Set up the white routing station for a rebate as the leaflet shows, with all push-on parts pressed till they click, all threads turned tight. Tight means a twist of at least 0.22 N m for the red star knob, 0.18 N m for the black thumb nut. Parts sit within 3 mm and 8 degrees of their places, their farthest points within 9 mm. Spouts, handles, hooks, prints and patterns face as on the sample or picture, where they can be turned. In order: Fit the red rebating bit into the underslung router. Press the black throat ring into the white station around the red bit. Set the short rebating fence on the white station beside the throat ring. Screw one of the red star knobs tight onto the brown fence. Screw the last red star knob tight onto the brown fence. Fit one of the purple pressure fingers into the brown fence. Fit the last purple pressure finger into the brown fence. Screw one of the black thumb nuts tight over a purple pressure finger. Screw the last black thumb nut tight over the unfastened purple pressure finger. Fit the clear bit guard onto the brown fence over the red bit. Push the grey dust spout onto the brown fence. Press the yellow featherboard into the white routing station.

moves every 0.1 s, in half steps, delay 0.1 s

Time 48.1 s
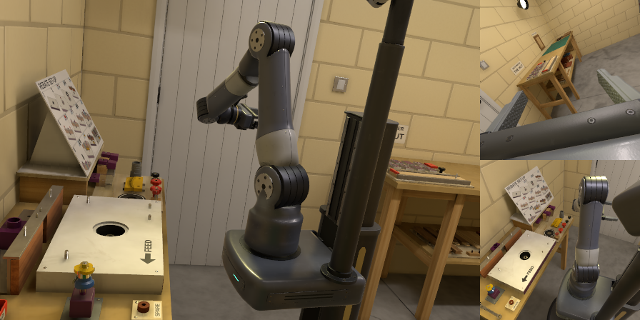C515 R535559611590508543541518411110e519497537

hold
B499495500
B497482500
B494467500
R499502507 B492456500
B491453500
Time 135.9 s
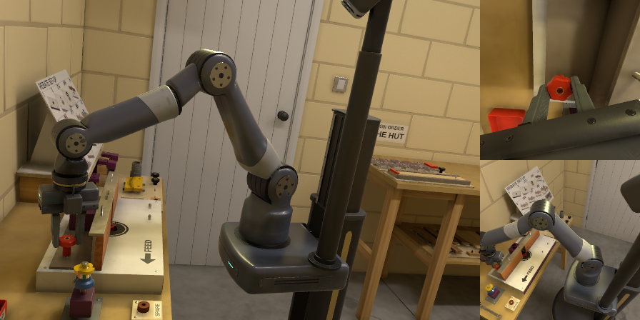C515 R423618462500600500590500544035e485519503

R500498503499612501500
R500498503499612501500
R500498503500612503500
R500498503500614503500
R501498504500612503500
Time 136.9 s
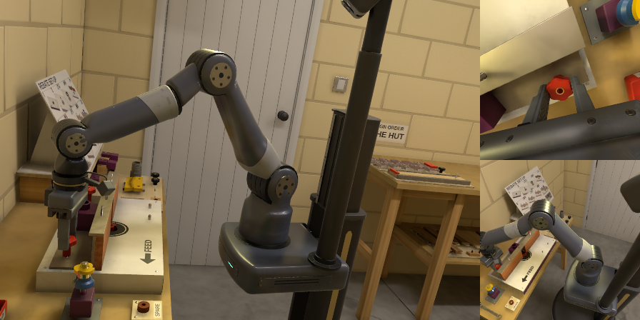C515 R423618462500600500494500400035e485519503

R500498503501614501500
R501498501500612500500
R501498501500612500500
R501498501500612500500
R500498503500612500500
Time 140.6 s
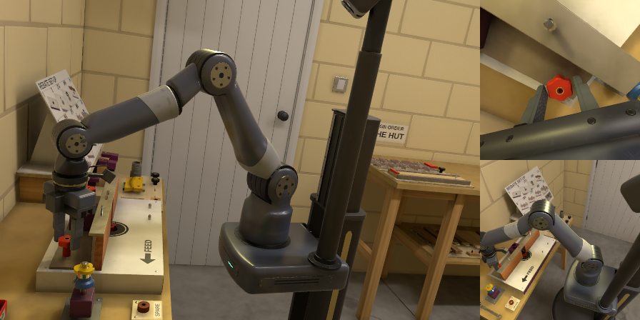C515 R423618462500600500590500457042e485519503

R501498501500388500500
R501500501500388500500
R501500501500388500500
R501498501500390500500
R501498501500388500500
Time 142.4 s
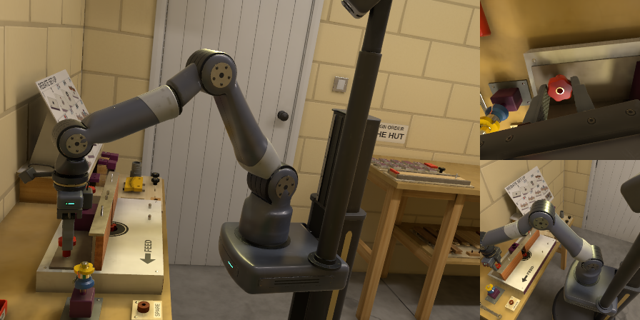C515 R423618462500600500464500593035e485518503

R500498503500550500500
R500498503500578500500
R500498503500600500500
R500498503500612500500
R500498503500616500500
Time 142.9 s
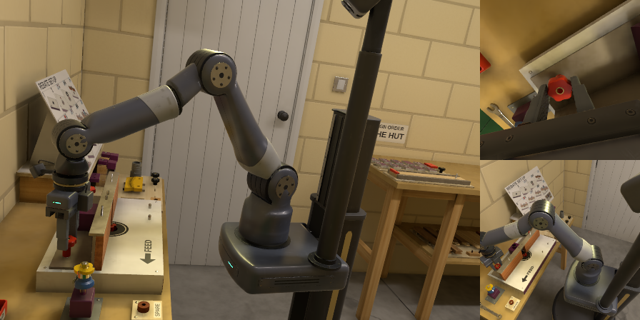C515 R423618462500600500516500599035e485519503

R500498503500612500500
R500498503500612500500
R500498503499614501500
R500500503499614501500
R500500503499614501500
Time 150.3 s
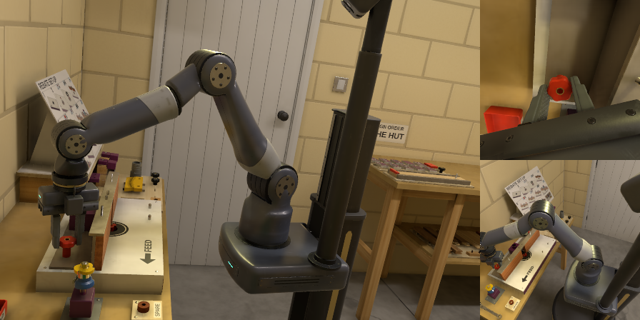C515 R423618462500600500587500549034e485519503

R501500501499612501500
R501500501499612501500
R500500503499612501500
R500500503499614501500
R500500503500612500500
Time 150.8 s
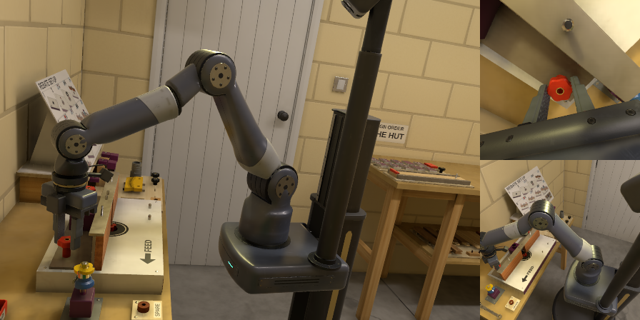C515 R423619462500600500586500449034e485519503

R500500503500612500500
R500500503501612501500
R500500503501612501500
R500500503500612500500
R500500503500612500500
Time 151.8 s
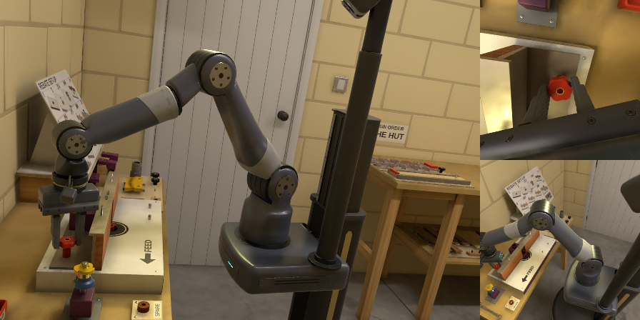C515 R423619462500600500413500451034e485519503

R501500504500610500500
R501500504500602500500
R501500501500586500490
R500500500500550500490
R500498500500520500500
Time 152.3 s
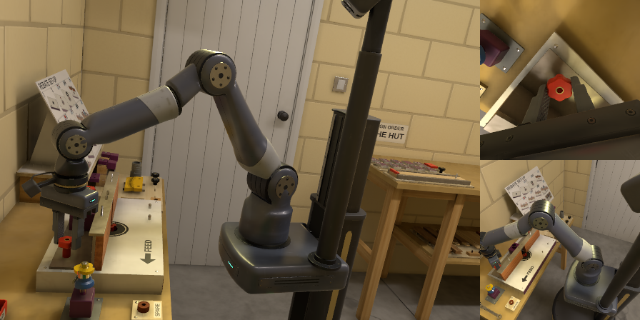C515 R423619463500600500408500540035e485519503

hold
R500498503499506501504
hold
hold
R501498501500504500511
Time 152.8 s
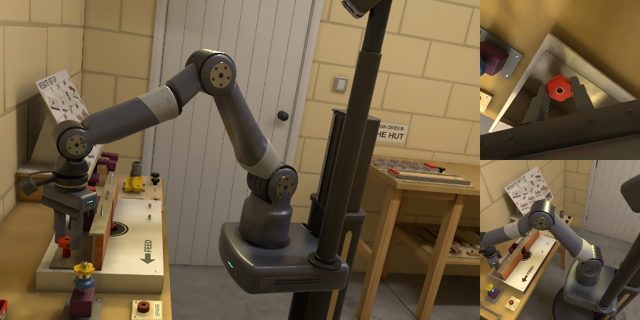C515 R423619463500600500411500546034e485519503

hold
R501500501
hold
hold
hold
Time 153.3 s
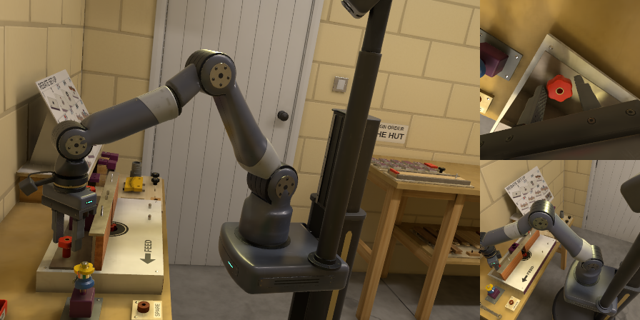C515 R423619463500600500412500548045e485519503

R501482501
R501464501499500501500
R500448506496504504500
R500436511493508507500
R498426526490510510500
R497424544489512512500
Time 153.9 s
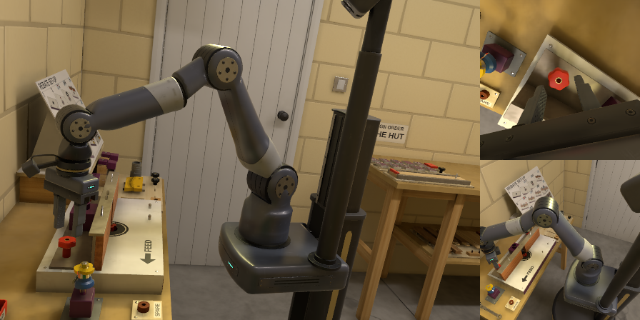C515 R423609463497600497414499550045e489514506

R497438569489512512500
R497454589489512512500
R496474602489514512500
R495490606489514512500
R495498606490514513500
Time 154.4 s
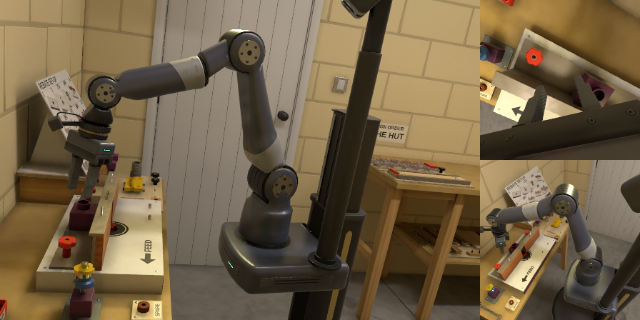C515 R422594482485598488420496560045e502504521

R496498608490514513500
R496498608489514514500
R495498606489514514500
R495498606490516513500
R494498608490516513500
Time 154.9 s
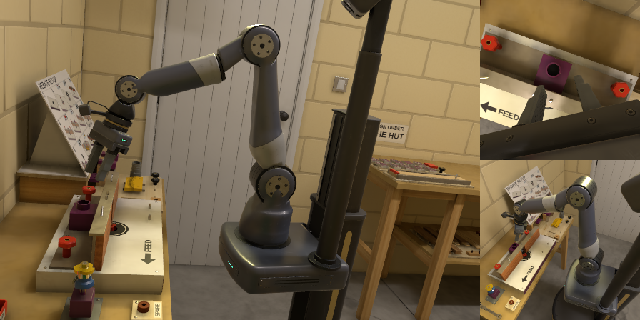C515 R420594511471594480430493571045e512499533

R495498606490516513500
R495498606490516513500
R495498609490516513500
R494498608492516511500
R494498608492516514500
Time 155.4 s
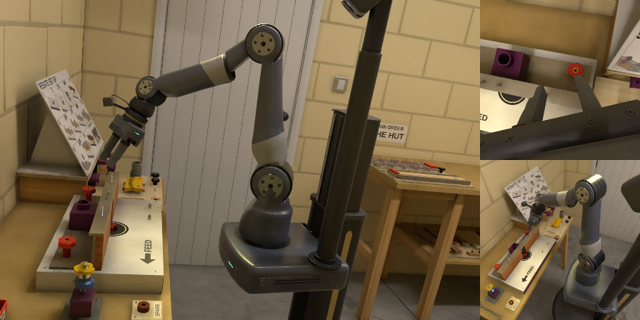C515 R419594540457587477442493581045e516498540

R494498608492516514500
R496498608492516514500
R495498609492516514500
R494496608492516514500
R494496608492516514500
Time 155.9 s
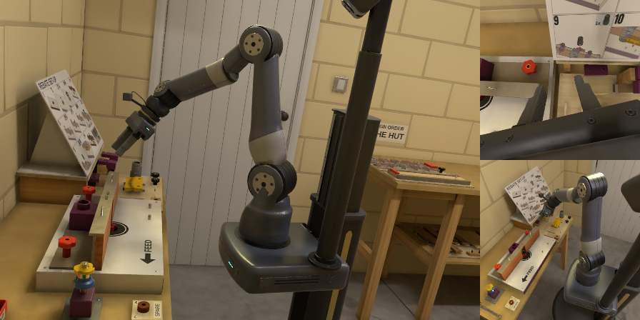C515 R418593570442579478456493590045e513500548

R495498606492516514500
R494502608490516516500
R491516602490516516500
R488532594492516514500
R483548567493514513500
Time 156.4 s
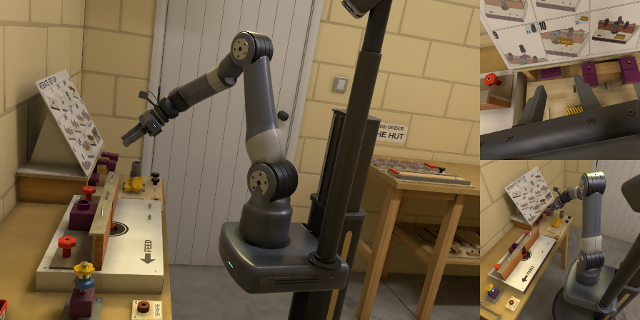C515 R416594599429568481471497596045e507505563

R481558543493514513500
R482556524492512511500
R486546512493510510500
R490534502497506506500
R494524497500504503500
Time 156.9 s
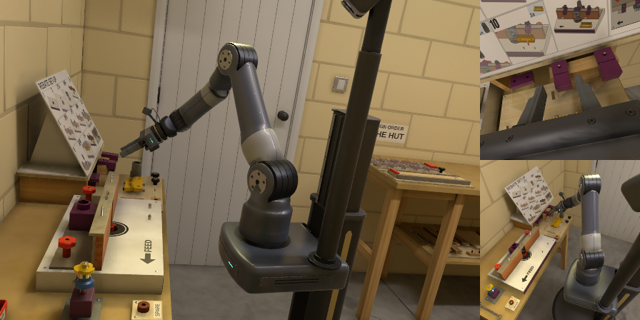C515 R412608610420558485482501598045e499514575

R497512497
hold
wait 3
R500500497
hold
hold
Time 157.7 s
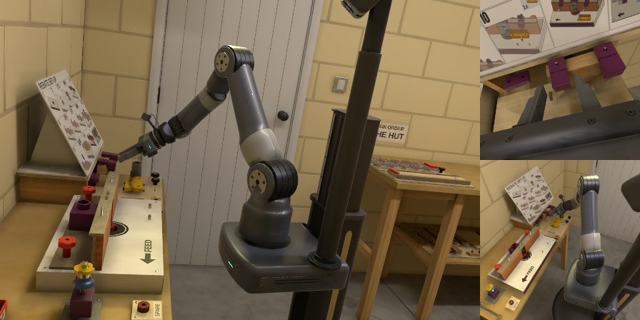C515 R411612610419557486484501599045e497515576

R501498499
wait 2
R490510496500498500500
R480522495
R474528495
R474526495
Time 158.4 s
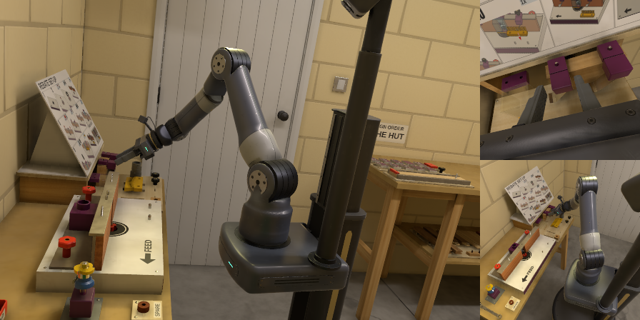C515 R408615609420558485483501599045e495517577

R480522495
R489514497
R496504499
hold
R501500499500500500460
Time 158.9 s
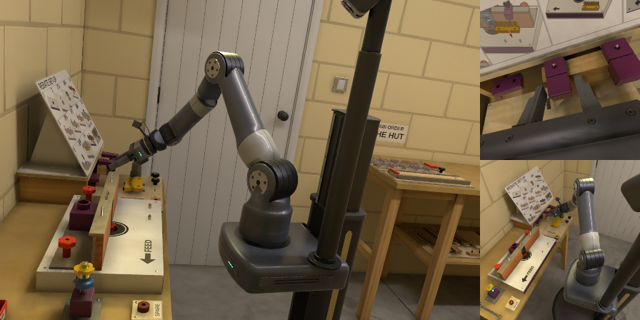C515 R404619609420558485483501599045e491520579

R501500499500500500460
R501500499500500500460
R501498499500500500466
hold
hold
hold
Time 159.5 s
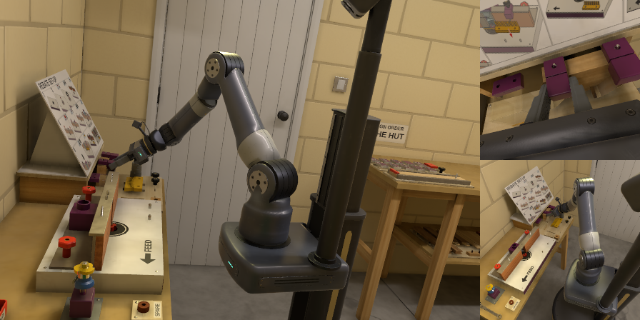C515 R404619609420558485483501599031e491520579

hold
R501482499
R504462499
R514448494
R529444487
R553438479501502499500
R573440473
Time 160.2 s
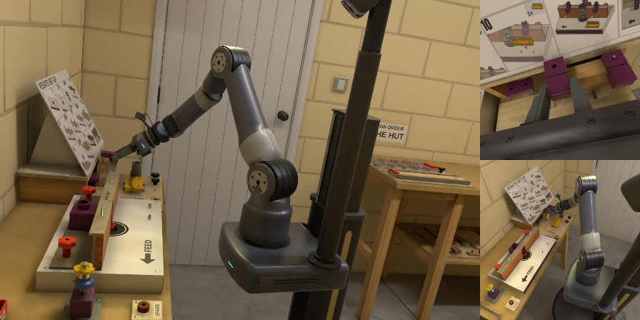C515 R407609607419558486483501599031e496514574

R583440463
R583442455500500497500
R577450438501500496500
R568462421
R552476406500500497500
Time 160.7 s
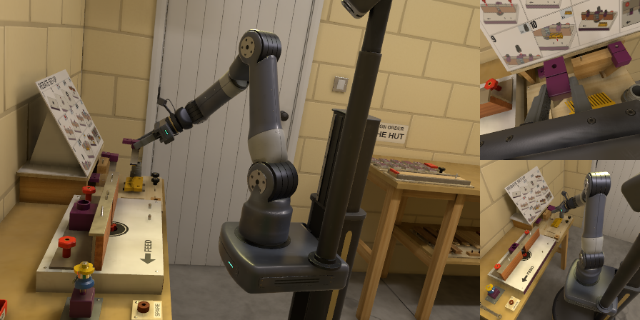C515 R430593594421559488485500599031e520499553

R536488396500500497500
R526498389500500497500
R522502388500500497500
R521502389
R521504389
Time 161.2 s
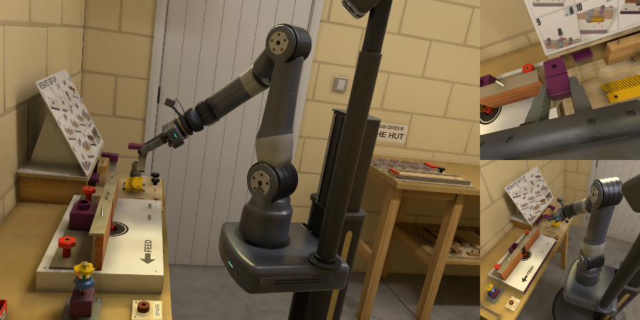C515 R438591568422561489485500599031e532496538

R519504388499498499500
R520502386
R520502386499498499500
R521502389
R518504389499496499500
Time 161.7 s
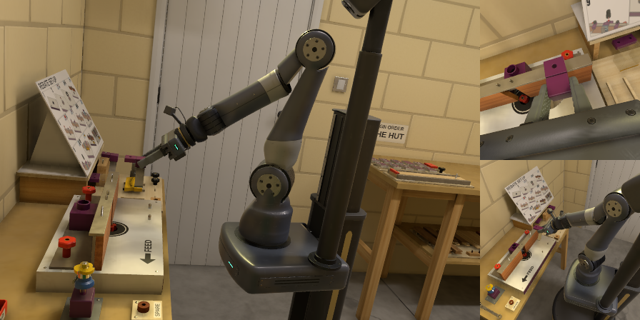C515 R443592538423562489485500599031e549497533

R518502387497496500500
R519502385
R520504386
R520504386
R516504391499496499500
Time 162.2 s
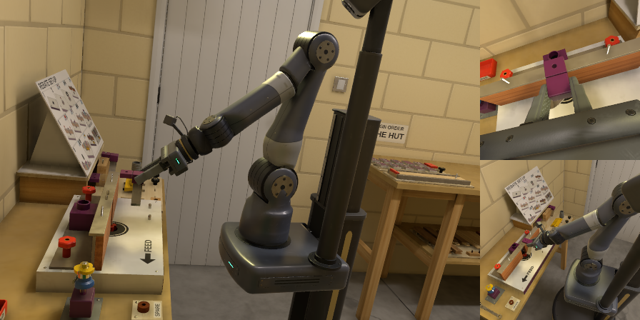C515 R448593508423562488484500599031e547497542

R504508401
R488514411
R477518431500500500500
R472518451
R474514469
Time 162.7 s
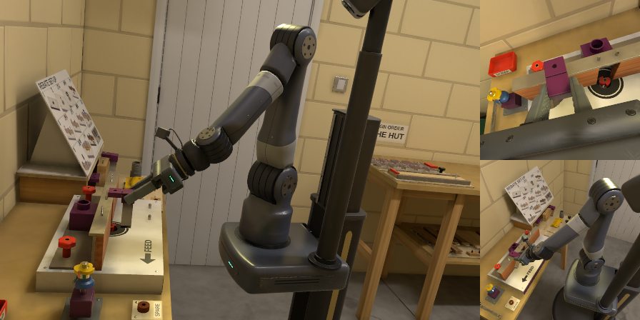C515 R447596483423562487483500599031e531496532

R480510483
R490504493
hold
hold
hold
hold
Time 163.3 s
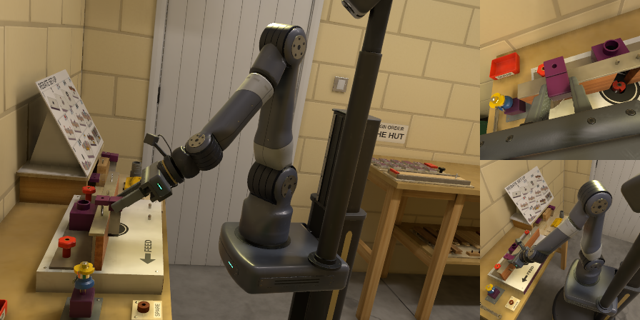C515 R443598478423562487483500599031e526497526

hold
R499500504
hold
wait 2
R501504501
R503512503
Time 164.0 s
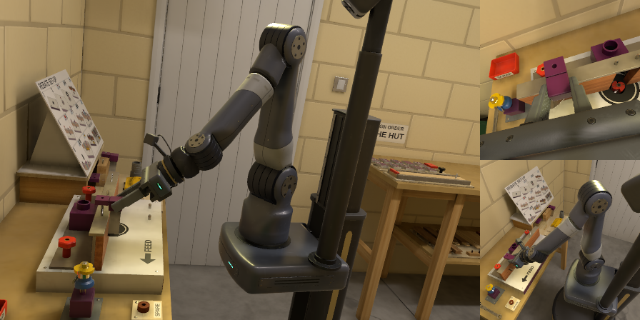C515 R443598478423562487483500599031e526497526

R503516503
R501516501
R501514501
R501514501
R500516503
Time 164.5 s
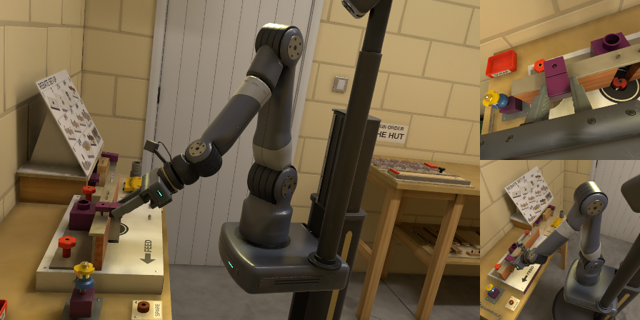C515 R443602479423562486483500599031e523498523

R500516503
R499512501
R499510501
hold
hold
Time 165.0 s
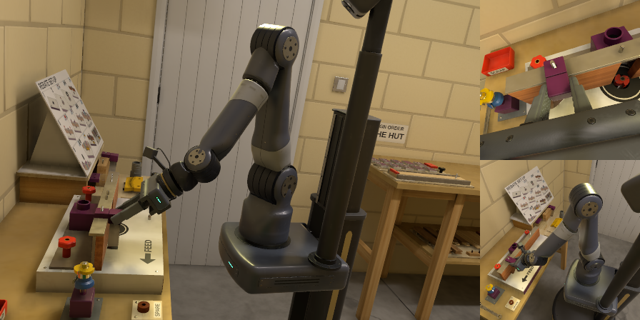C515 R443606479422562486483500598031e520499520

R501500501500500500513
hold
hold
hold
R499498501
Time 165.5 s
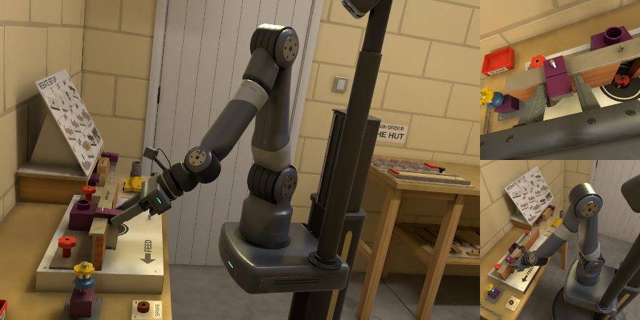C515 R443606479422562486483500598044e520499520

hold
hold
hold
R509484503
R517466505
R521450512
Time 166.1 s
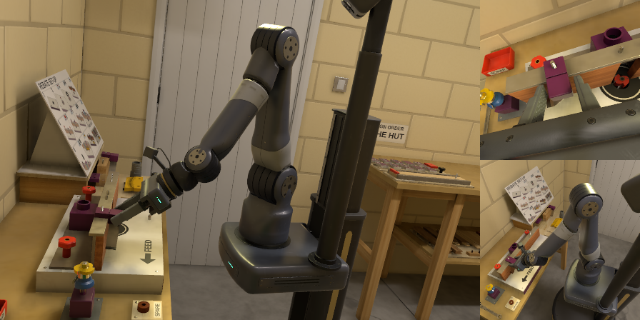C515 R443605479423562487483500599044e521499521

R522442524497500500500
R512452551
R497470581499500499500
R482490599500500497500
R475502607501500496500
